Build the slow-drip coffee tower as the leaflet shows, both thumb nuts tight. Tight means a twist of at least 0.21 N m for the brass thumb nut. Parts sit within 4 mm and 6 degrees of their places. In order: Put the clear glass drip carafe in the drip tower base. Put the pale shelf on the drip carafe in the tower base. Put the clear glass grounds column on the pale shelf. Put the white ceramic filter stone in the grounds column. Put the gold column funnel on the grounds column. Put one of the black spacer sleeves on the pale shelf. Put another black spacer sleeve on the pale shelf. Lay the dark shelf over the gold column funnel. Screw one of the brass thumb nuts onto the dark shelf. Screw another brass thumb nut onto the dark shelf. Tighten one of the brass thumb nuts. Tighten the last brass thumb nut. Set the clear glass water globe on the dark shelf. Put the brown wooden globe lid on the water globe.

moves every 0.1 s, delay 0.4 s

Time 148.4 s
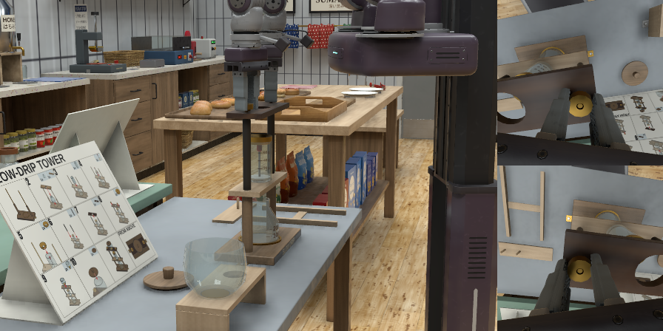C510 R513546721500600500481500402029e521419722 L496545674499600501425500434028e525426658

R503499499499555500500e500500500 L502499500500554500500
R502499498499555500500e500500500 L502499500500555500500
R502499498499554500500e500500500 L502499500500555500500
R502499498499554501500 L502499500500555500500
R502499498499555501500e501500500 L502499500500554500500
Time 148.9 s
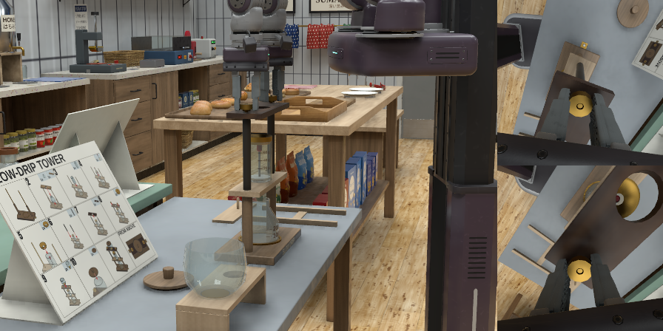C510 R513546722500600501406501465029e521419722 L496545674499600501405499530028e525426657

R502499498499555501500e500500500 L502499500500555500500
R501499498499555501500e500500500 L502499499500555500500
R501499499499551501500e500500500 L502499499500551500500
R501499499500532500500e500500500 L502499499500532500500
R501499499500511500500e536507504
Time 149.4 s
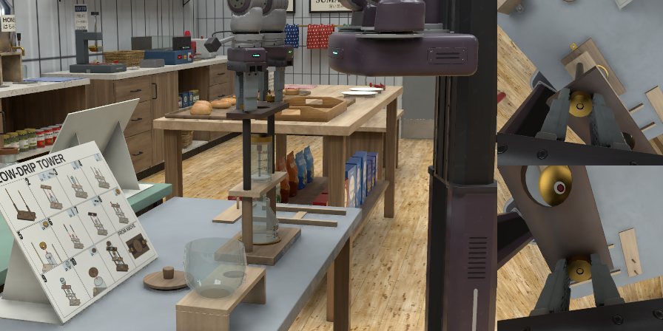C510 R513546721501600501421500561029e521419722 L496545674499600501476499597028e524426658

Re537507504 L502499499500502500500
Re501500500
Re537507504
Re537507504
hold
